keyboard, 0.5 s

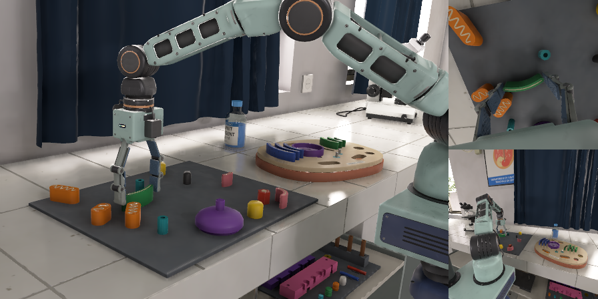R -171 358 974, 0 100 0, 54 0 84, 97. Base. Camera 400, 1 25 97, 100 -5 0

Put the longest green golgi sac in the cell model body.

> r10 x12
